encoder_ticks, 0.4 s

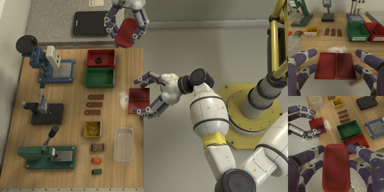R joints 103 6 -76 52 -75 85 -121, 879 78 204, 8 47 -88, 98 -17 0, 74, tips 29 -50 235, 29 50 234, -29 58 235, -29 -58 235. L joints 103 53 -104 131 -144 82 5, 767 338 44, 82 13 -56, 15 -99 0, 130, tips 29 78 235, 29 -77 235, -29 -81 234, -29 80 234. Torso joints 470. Camera 611 877 1340, 10 -39 -92, -99 -16 -4
3215,2122,1183,2636,1199,3017,667,74,29,-50,235,29,50,234,-29,58,235,-29,-58,235,3225,2652,861,3543,415,2983,2099,130,29,78,235,29,-77,235,-29,-81,234,-29,80,234,470

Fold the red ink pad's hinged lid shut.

3216,2121,1182,2633,1199,3018,666,75,29,-50,234,29,50,234,-29,2,218,-29,-3,218,3225,2650,861,3541,416,2986,2101,154,29,91,235,29,-91,235,-29,-83,236,-29,82,236,470
